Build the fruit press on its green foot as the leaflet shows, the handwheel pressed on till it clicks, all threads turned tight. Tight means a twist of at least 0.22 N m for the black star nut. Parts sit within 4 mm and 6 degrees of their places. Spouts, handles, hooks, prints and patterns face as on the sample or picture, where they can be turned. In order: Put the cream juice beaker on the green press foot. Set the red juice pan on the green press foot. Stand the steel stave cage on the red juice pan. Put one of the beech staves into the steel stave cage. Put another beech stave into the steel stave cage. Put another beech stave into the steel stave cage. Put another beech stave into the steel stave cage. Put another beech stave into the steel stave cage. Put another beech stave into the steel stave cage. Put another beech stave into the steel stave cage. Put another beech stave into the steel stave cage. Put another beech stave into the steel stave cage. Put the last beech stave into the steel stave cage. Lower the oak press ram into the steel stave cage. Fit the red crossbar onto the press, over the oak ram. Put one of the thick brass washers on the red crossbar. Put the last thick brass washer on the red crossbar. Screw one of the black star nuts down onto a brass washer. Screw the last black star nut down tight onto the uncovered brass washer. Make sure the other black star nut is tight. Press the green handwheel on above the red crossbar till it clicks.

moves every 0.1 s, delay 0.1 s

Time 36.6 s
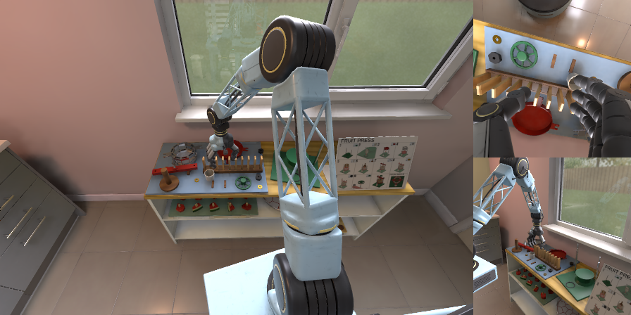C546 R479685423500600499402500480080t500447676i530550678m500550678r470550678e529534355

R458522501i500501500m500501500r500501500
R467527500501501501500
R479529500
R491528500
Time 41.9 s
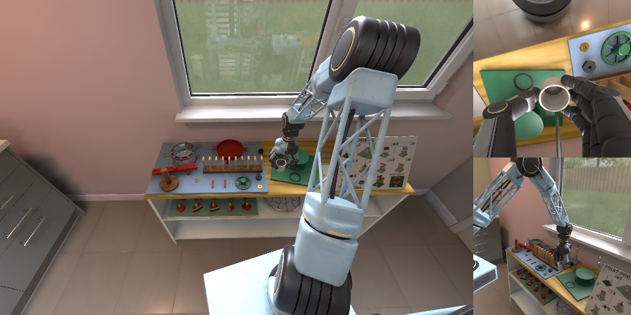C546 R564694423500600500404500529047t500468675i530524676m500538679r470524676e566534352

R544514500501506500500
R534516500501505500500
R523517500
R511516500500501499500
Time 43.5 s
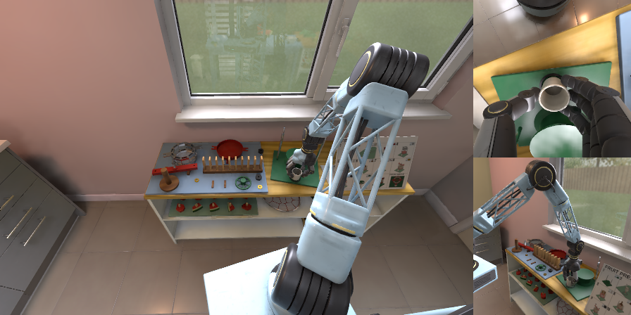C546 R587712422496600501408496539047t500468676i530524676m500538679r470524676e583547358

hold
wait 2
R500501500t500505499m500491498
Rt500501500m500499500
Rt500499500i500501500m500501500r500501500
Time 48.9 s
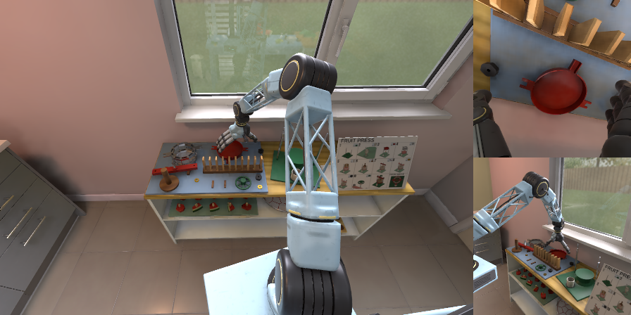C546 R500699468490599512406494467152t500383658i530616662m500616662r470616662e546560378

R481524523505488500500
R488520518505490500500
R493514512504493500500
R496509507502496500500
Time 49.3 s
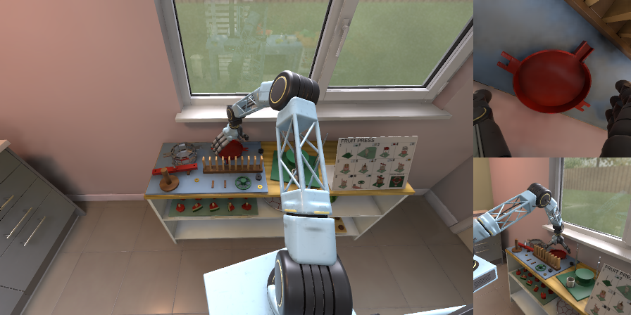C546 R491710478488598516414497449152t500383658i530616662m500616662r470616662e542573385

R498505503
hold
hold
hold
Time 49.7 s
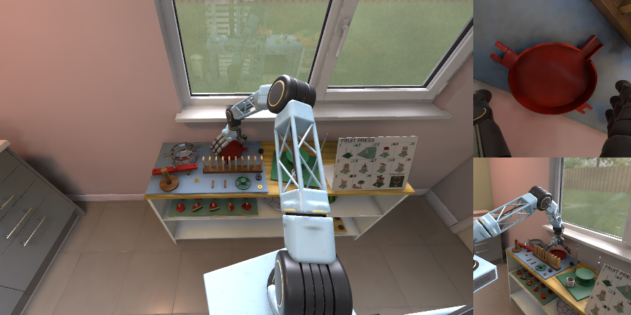C546 R490713480487598517416498446152t500383658i530616662m500616662r470616662e542576387

R500504500t500503503i500496502m500496502r500496502
R499508500t500507506i500493505m500492505r500492505
R499512499500499501500t500510508i500490507m500490507r500490507
R499513499t500511509i500489508m500489508r500489508
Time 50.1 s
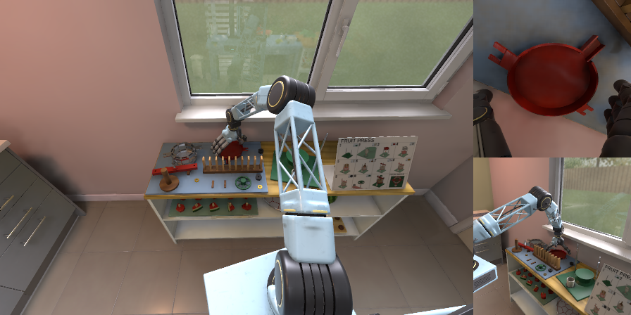C546 R490714480487598517416498446152t500385660i530613663m500612663r470612664e541577387

R501511500t500511509i500490507m500489508r500489508
R500506500t500511508i500490507m500488508r500488508
R500503500t500512507i500489506m500488507r500488507
Rt500512506i500489506m500499500r500488505
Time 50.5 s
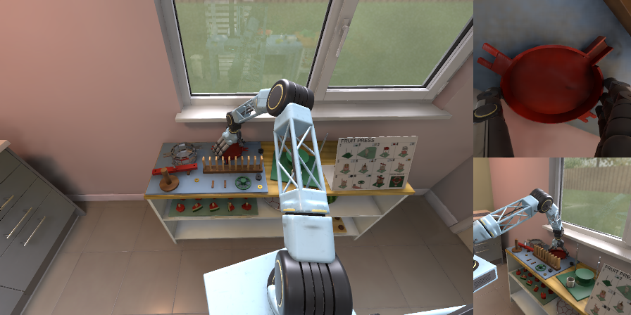C546 R490719480486598517416497446152t500396670i530601672m500600673r470599673e542580388

Rt500503502i500488504r500488503
Rt500507503i500499500m500494502r500499500
R500501499t500519508i500494503m500487506r500495503
Rt500532512i500489505m500483508r500489505
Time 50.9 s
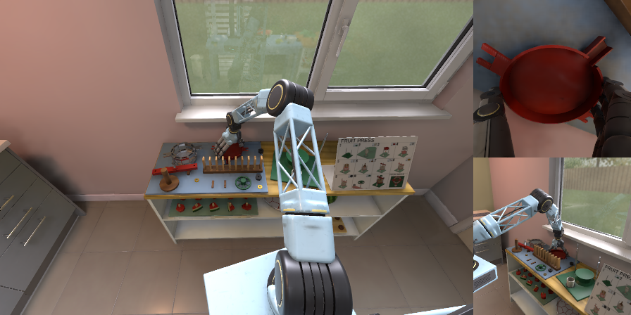C546 R490719481486598517416497446152t500398671i530594676m500598673r470592676e542580388

Rt500533512i500485506m500480508r500484506
Rt500531511i500484506
R499501500m500479508
R500496500
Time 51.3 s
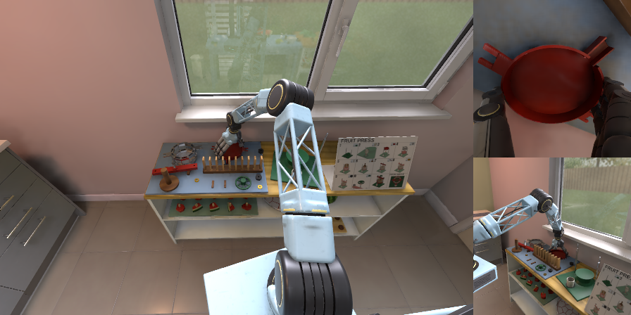C546 R490719480486598517416497446152t500402673i530595676m500599674r470593676e542580388

R500489500
R502480499
R505473497
R512465493
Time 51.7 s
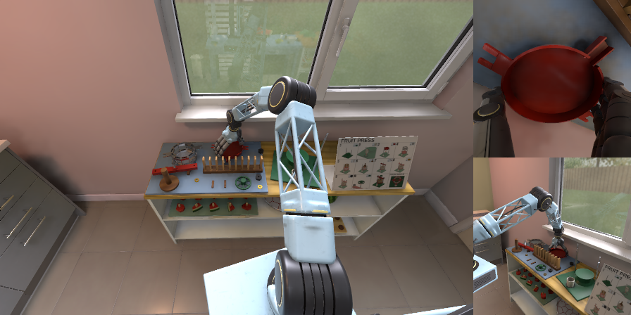C546 R490713480486598517416497446152t500402673i530595676m500598674r470593677e542578387

R519459489
R524453488
R526452487500500500500
R529454486
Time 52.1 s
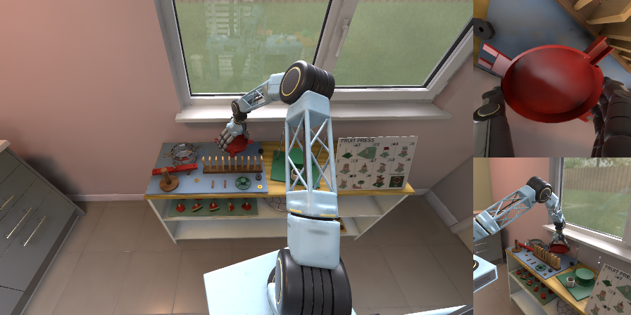C546 R500694474486597518416498446152t500402672i530595676m500598674r470593677e551560377

R533455484
R535457484499501500500
R537458485
R536459485499501500500
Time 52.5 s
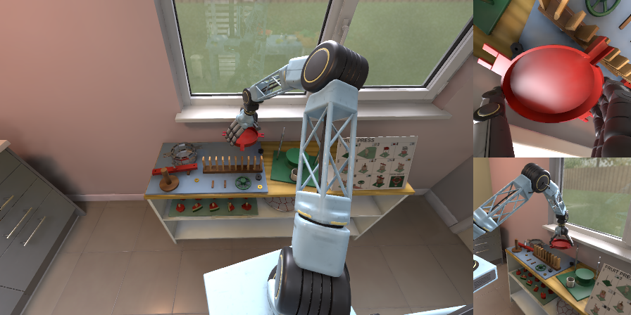C546 R513677468487598518416498446152t500402672i530595676m500598674r470593677e558549368

R537459486m500478508
R538459487500501500500
R540461488
R543467487499502500500
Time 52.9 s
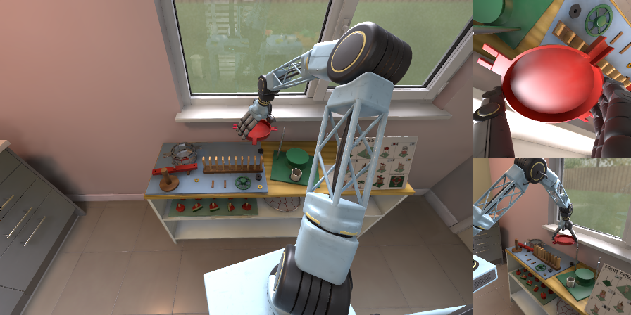C546 R529660462487597518415498448152t500402672i530595676m500598674r470593677e567538355

R548475487
R551486488499502500500
R554494489500503500500
R555498490500503500500
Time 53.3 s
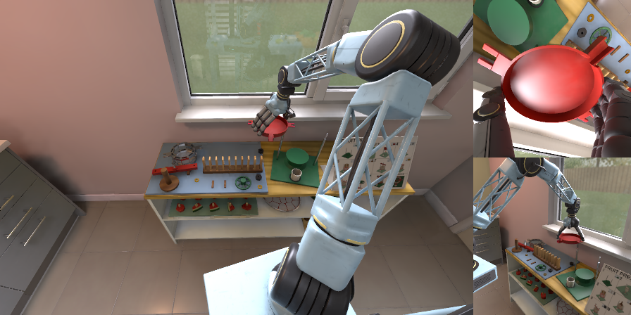C546 R549652457487598518413498450152t500402672i530595676m500598674r470593677e576532344

R556498491500503500500
R556498493499504499500
R555499495499504499500
R552499497500503500500
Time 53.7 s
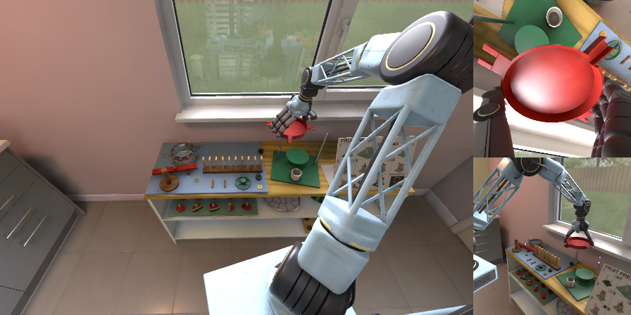C546 R574652453488598518411498455152t500402672i530595676m500598674r470593677e585531338

R547500498500503500500
R534504499500503500500
R520508500
R509510500500501499500t500530510i500485505m500477508r500485505
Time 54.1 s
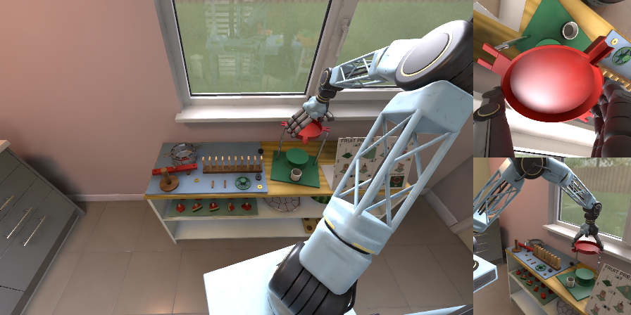C546 R591653452488598519409497458152t500402672i530595676m500598674r470592677e593534336

R503510500
R499506500
hold
hold
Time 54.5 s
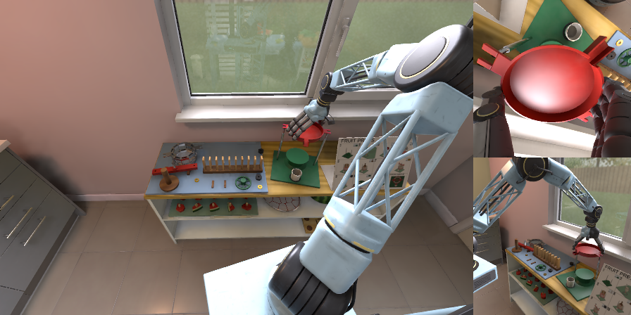C546 R593657452489598519409498459152t500402672i530594676m500598674r470592677e594536337

R500498499
R500500499
R500505500501500501500
R500511500
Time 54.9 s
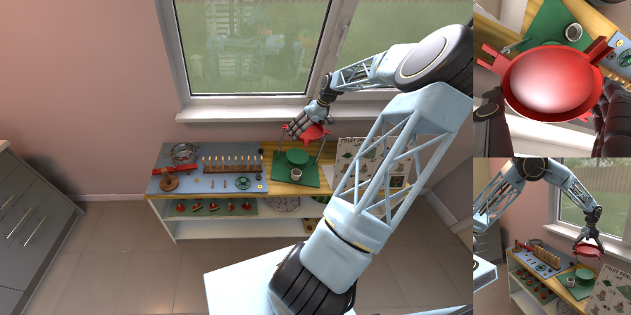C546 R593657452489598519409498459152t500402672i530594676m500598674r470592677e594535337

R501516500
R500517500500499501500
R500514500
R500509500
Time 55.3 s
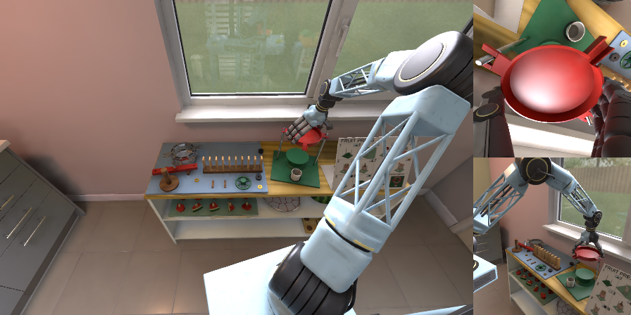C546 R593665452488597519409497458152t500402672i530594676m500598674r470592677e597538339

R499503499
R499500499
hold
Rt500529510m500476508
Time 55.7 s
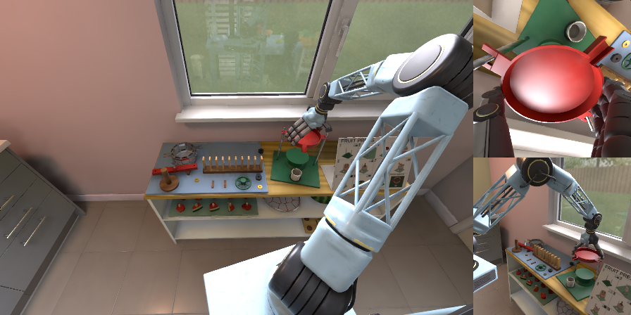C546 R593667452488597519409497458152t500402672i530594676m500598674r470592677e597540340

hold
R500502500
R500507500500501500500
R500513500
R500518499
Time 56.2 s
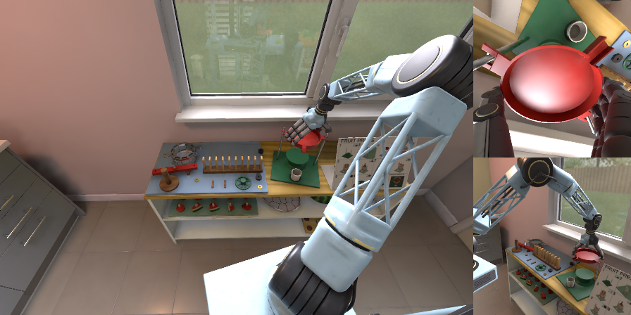C546 R593669452488597519409497458152t500401672i530594676m500597674r470592677e598540341

R500526499
R500533499
R500538500i500487505r500487505
R500539500
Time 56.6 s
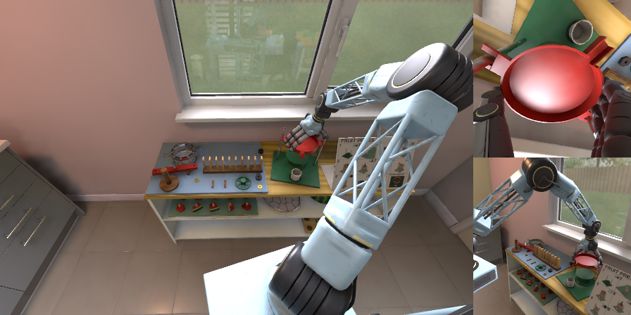C546 R593680452488597519409497459152t500401672i530594676m500597674r470592677e600545345

R500535499
R500529499
R499520500
R499514499
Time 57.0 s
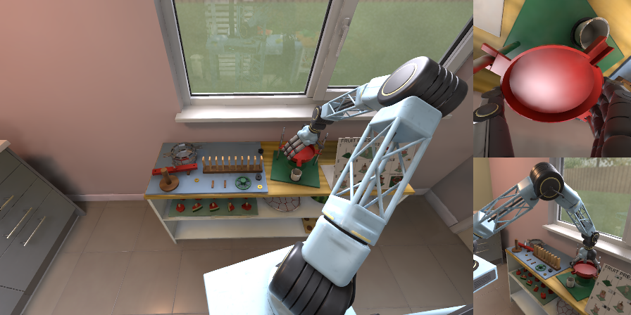C546 R593696452488597519409497459152t500401672i530594676m500597674r470592677e602553351

R500509499
R501507499
hold
hold
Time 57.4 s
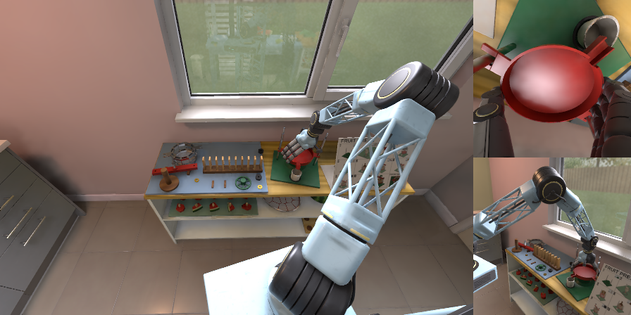C546 R593702452488597519409497459152t500401672i530594676m500597674r470592677e603557354

hold
hold
R500501500t500522509i500490504m500482507r500491503
Rt500507503i500497501m500494502r500497501
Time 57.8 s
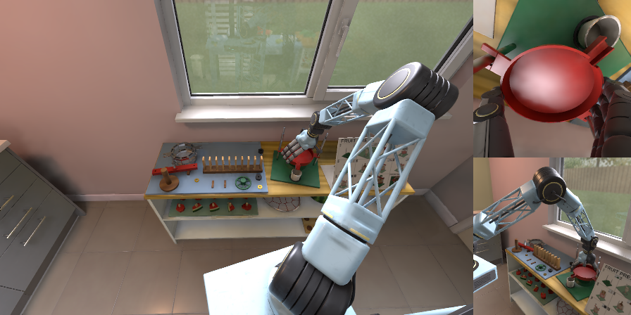C546 R593702452488597520409497459152t500401672i530594676m500597674r470592677e603557354

Rt500500499i500501500m500501500r500501500
Rt500499500
Rt500499500i500501500m500501500r500501500
R500499500i500500499m500500499r500501499
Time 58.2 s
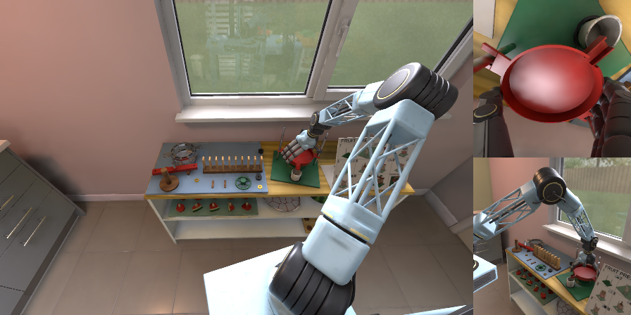C546 R593702452488597520409497459152t500399671i530596675m500600673r470594677e603557354

R500494500t500498499i500502498m500502498r500503498
R500487500t500495496i500507494m500506495r500508494
R499481499t500492494i500511493m500509493r500512492
R499479499t500494495i500508495m500506495
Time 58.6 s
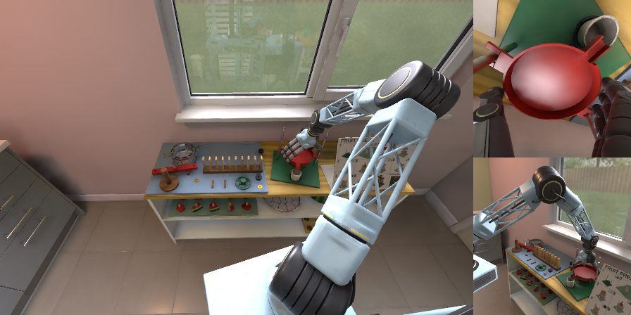C546 R593699452488597520409497459152t500397670i530598673m500601671r470597675e602555353

R500473500m500503498
R498468500t500499499
R486467497499502500500m500499501
R473472493498504500500m500499501
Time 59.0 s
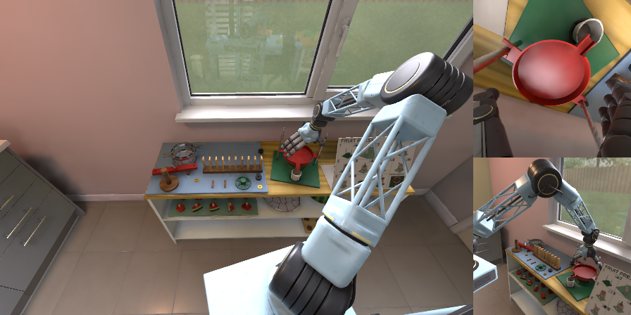C546 R593688452488597520409497459152t500391665i530606668m500607667r470606668e601549348

R459484490498506500500
R450496489497508501500
R446502489497509501500
R446503490497509500500
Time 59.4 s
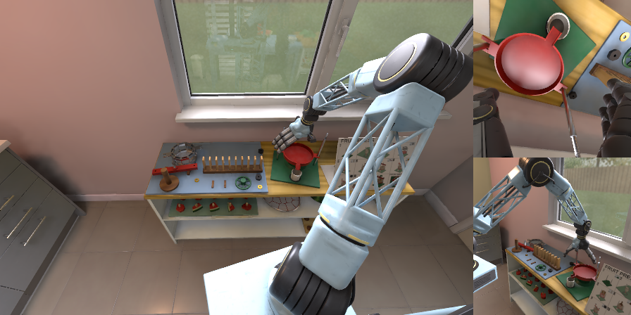C546 R577680449489598518406495467152t500391665i530606668m500607668r470606668e589540347

R446503490497509500500
R445504491497509500500
R445503494497509501500
R445503494497508501500
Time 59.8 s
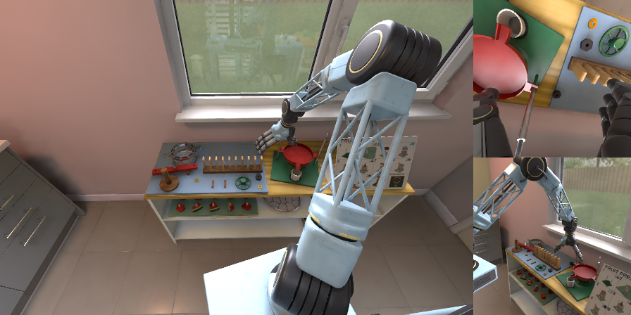C546 R553682445491598516402494481152t500391665i530606668m500607668r470606668e573535350

R446503496497508500500
R445503497497509500500
R445502498497509500500
R445503499498509500500
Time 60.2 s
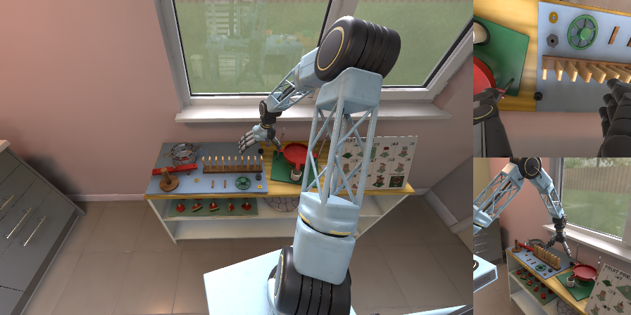C546 R529683443492599513400493495152t500391665i530606668m500607668r470606668e557534355

R445503501498509500500
R445503502498509500500
R446503504498509500500
R446504504497509500500
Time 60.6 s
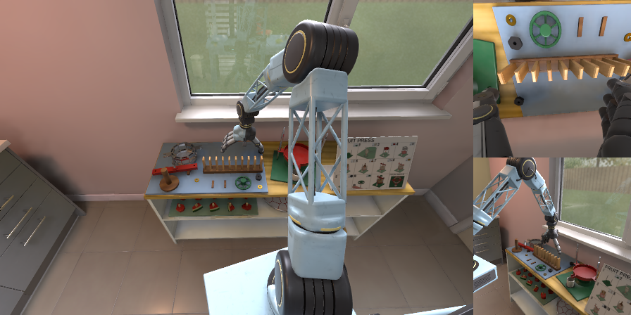C546 R505685443494599510401493510152t500391665i530606668m500607668r470606668e540536359

R445503506498509500500
R446503507498509500500
R446503508498508500500
R446504510498509499500
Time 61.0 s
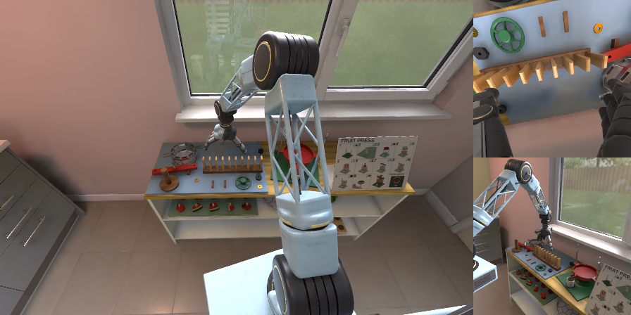C546 R482686446495600507403494524152t500391665i530606668m500607668r470606668e524542363

R446504511498509499500
R446503512499509500500
R448503513499509500500
R447503514499509500500
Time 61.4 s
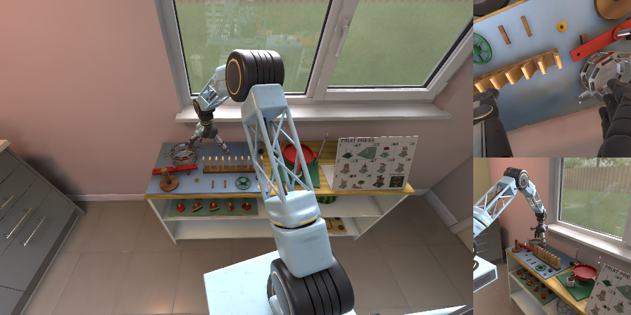C546 R458688451497600504407496537152t500391665i530606668m500607668r470606668e508552367

R447504515499508499500
R449505516499508499500
R453511517499508500500
R458517515499508500500
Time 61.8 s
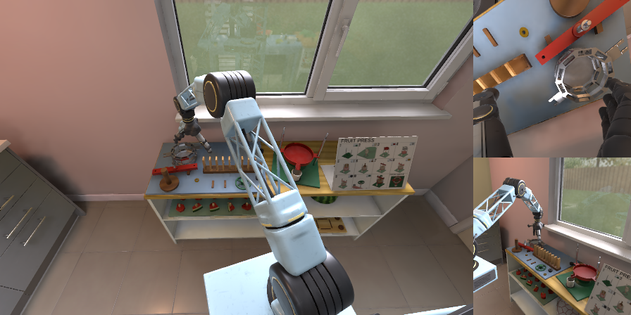C546 R435689458499600502413499550152t500391665i530606668m500607668r470606668e492566371

R467521512499506500500
R476520509500504500500
R486515507
R491510504501501501500
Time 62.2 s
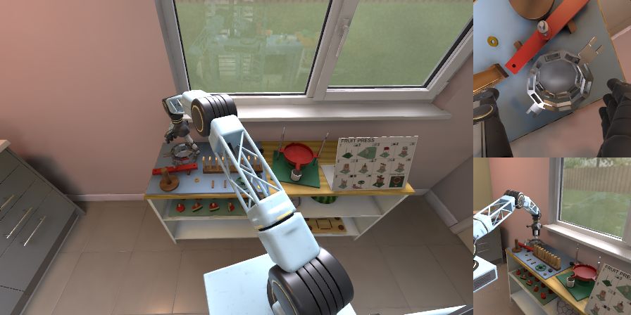C546 R421697463500600499418501558152t500391665i530606668m500607668r470606668e481586375

R496505502
hold
R501500500500500500500
hold
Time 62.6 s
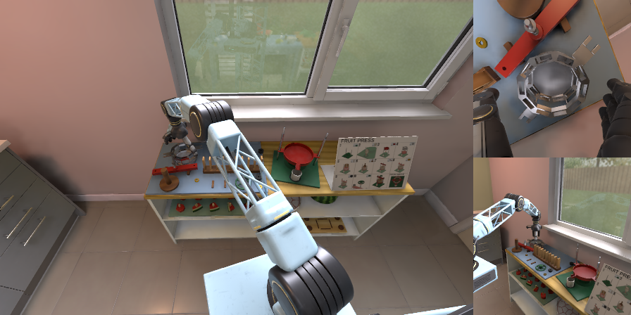C546 R418700464500600500419500559152t500391665i530606668m500607668r470606668e480589376

hold
R499504500t500501501i500499501m500498502r500497502
R498509500t500504503i500496503m500495504r500494504
R498514500t500508506i500492506m500491506r500490507
R500515500t500510507i500490507m500489507r500489507
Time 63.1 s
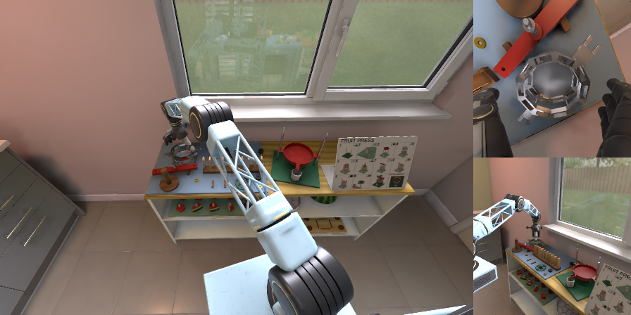C546 R417702464500600500419500559152t500392666i530605669m500605669r470604670e479591376

R501512500t500512507i500488507m500489507r500488506
R500508500t500512506i500488505m500489505r500488504
R500503500t500512504i500488503m500488503r500489502
R500501500t500508502i500490501m500488501r500491501
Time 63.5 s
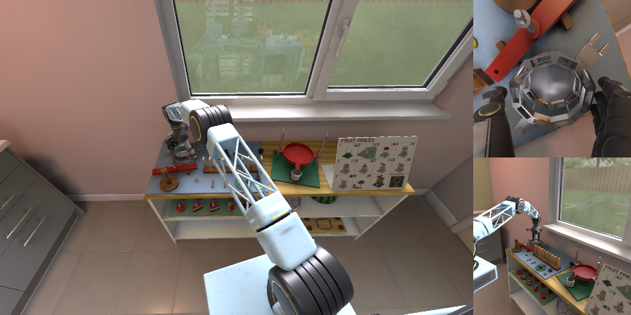C546 R417707464500600500419500559152t500404674i530592677m500592677r470590677e478594377

Rt500504501i500490500m500489500r500491500
Rt500499500i500491500m500502500r500490500
Ri500495500r500501500
Rt500506503i500500501m500496501r500500501
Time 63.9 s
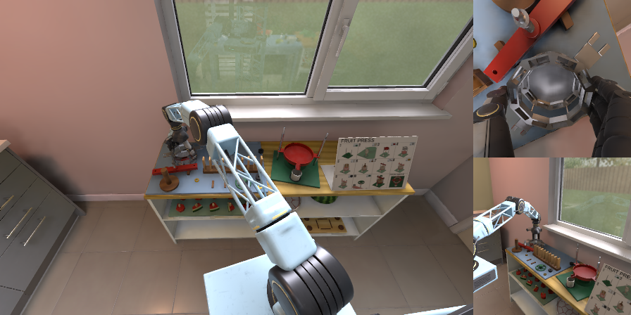C546 R417708464500600500419500559149t500410675i530579678m500582678r470579678e478595377

Rt500518506i500496502m500488502r500495502
Rt500528507i500489503m500483503r500486503
Rt500529507i500486503m500484503r500485503
Rt500527506i500486503
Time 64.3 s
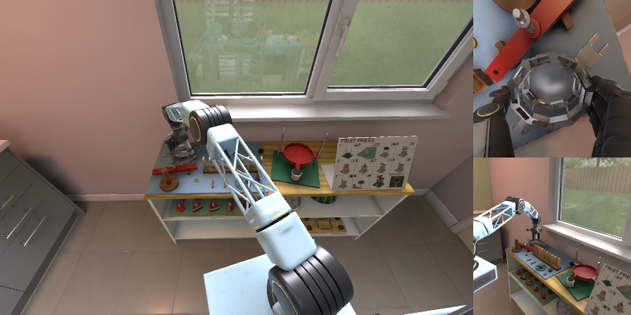C546 R417708464500600500419500559145t500413677i530579678m500582678r470580678e478595377

R500499500i500485503m500483503r500484503
R500494500
R500487500m500482503
R500479500
R503475500
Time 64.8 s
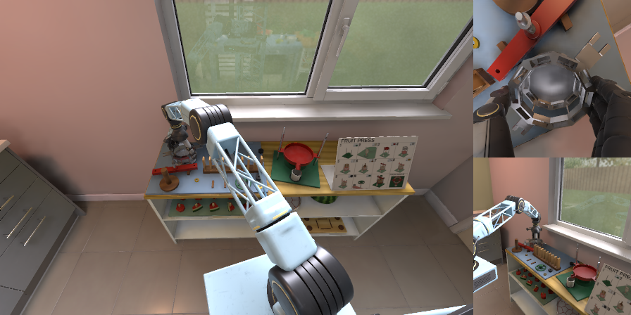C546 R417704464500600500419500559145t500414677i530579679m500582678r470580678e479593376

R512469499500501500500
R522463499500502500500
R533462498500503500500
R540465497500503500500
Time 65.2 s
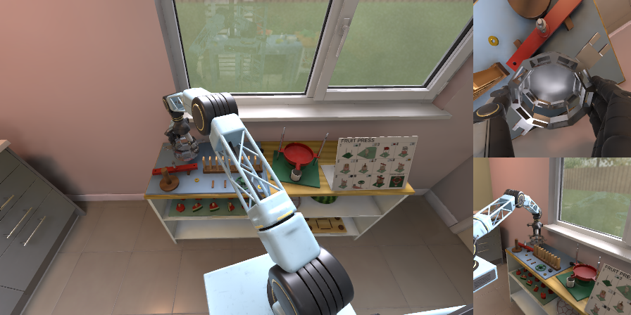C546 R426689464500600500420500561145t500414677i530579679m500582678r470580678e485578374

R544467498499504500500
R545467497499504500500
R547472497499504499500
R549475497500504499500
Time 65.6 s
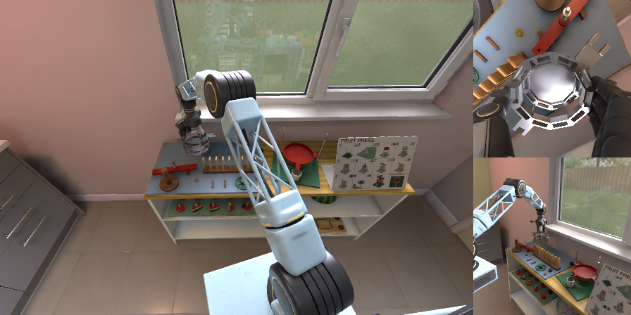C546 R443678462499600500424499565145t500413677i530579679m500582678r470580678e494565371

R551478497500505500500
R552479497499505500500
R552480497499505499500t500525506
R551480498499504499500
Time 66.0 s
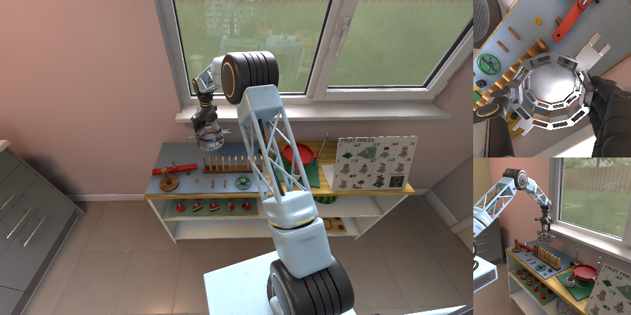C546 R468668461500600500429500571145t500413677i530579679m500582678r470580678e509549365

R550479497499504500500
R551479497500505500500
R551480497500505499500
R551480497499504499500
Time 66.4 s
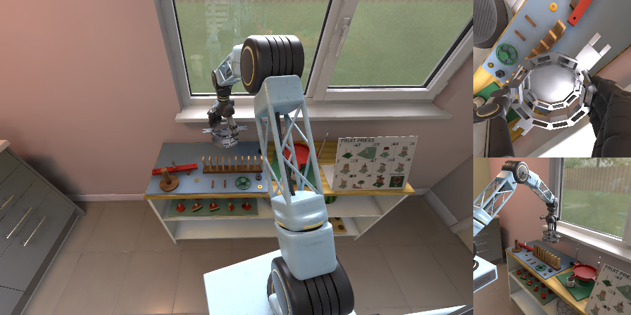C546 R487661460500600500433499575145t500413677i530579679m500582678r470580678e518542361

R551480497499504500500
R551480497500505500500
R551479497500505499500
R551480497499504499500
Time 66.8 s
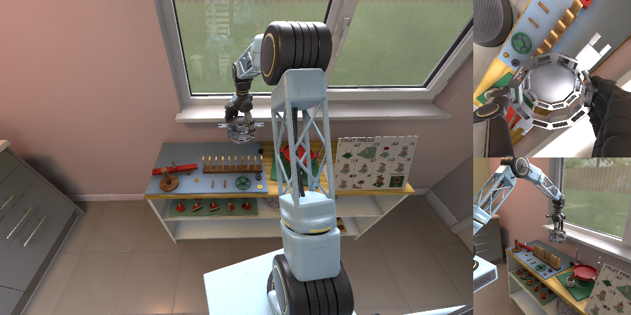C546 R509653458500600500439500579145t500413677i530579679m500582678r470580678e528535356

R551480497499504500500t500524506m500481504
R551480497500505500500
R551480497500505499500
R551482497500505499500
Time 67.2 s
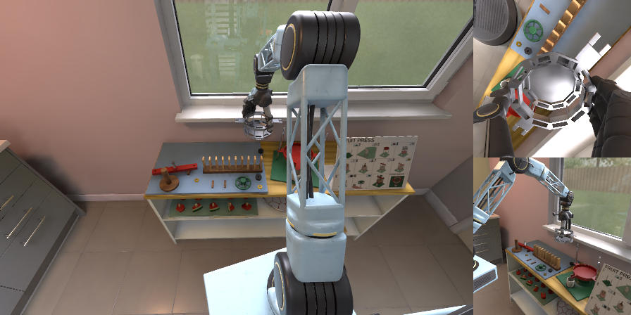C546 R532645457500600500444500583145t500413677i530579679m500582678r470580678e537530352

R552486497500505500500
R553492496499505500500
R554496497499505500500
R554498497500505500500
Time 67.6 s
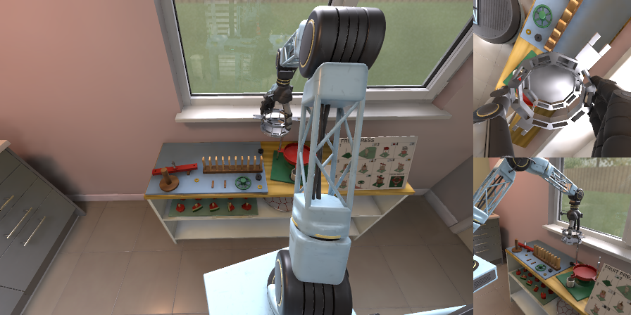C546 R554640455500600499450500587145t500413677i530579679m500582678r470580679e545528349

R555498496500505499500
R554498496500504499500
R553499498500504499500
R551502497500505500500
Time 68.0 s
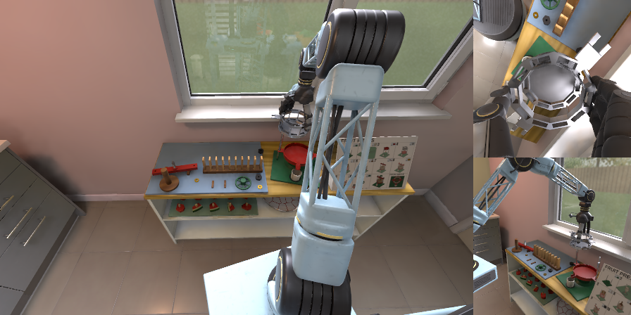C546 R578640453500600499456501590145t500413677i530579679m500582678r470580679e554529348

R539511497500504500500
R523521498
R508528500500501499500
R502527500
